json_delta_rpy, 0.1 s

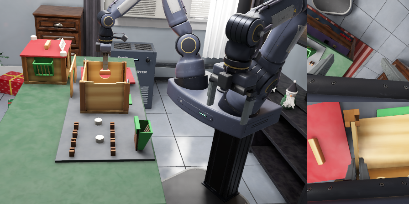R 369 -417 126, 0 0 -100, 49 87 0, 6. L 419 342 274, 0 0 -100, 0 100 0, 110. Base. Camera 1052 793 660, -57 -69 -45, -80 60 8

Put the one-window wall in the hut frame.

{"right": {"grip": 0.29}}
